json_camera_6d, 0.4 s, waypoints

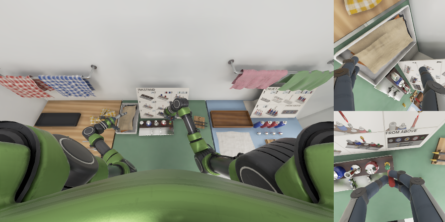R 31 58 892, 7 45 89, 100 -3 -7, 0, tips 0 -9 145, 12 7 147, -12 8 147. L -368 79 895, 32 -3 95, 53 -82 -21, 126, tips 0 75 145, 12 -74 147, -12 -74 147. Base. Head 0 63. Camera 959, 0 -46 -89
{"right": {"position": [0.031, 0.058, 0.892], "rotation": [0.005, -0.891, 0.454, 0.997, -0.028, -0.065], "gripper": 0.000, "thumb": [0.000, -0.009, 0.145], "index": [0.012, 0.007, 0.147], "middle": [-0.012, 0.008, 0.147]}, "left": {"position": [-0.368, 0.079, 0.895], "rotation": [-0.787, -0.568, 0.241, 0.530, -0.823, -0.206], "gripper": 0.126, "thumb": [0.000, 0.075, 0.145], "index": [0.012, -0.074, 0.147], "middle": [-0.012, -0.074, 0.147]}, "base": [0.000, 0.000, 0.000], "head": [0.002, 1.093]}

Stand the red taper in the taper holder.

{"right": {"position": [-0.060, 0.060, 0.886], "rotation": [0.005, -0.891, 0.454, 0.999, -0.012, -0.035], "gripper": 0.000, "thumb": [0.000, -0.005, 0.143], "index": [0.012, 0.003, 0.146], "middle": [-0.012, 0.005, 0.146]}, "left": {"position": [-0.368, 0.079, 0.895], "rotation": [-0.787, -0.568, 0.241, 0.530, -0.822, -0.206], "gripper": 0.126, "thumb": [0.000, 0.075, 0.145], "index": [0.012, -0.073, 0.146], "middle": [-0.012, -0.074, 0.147]}, "base": [0.000, 0.000, 0.000], "head": [0.002, 1.093]}
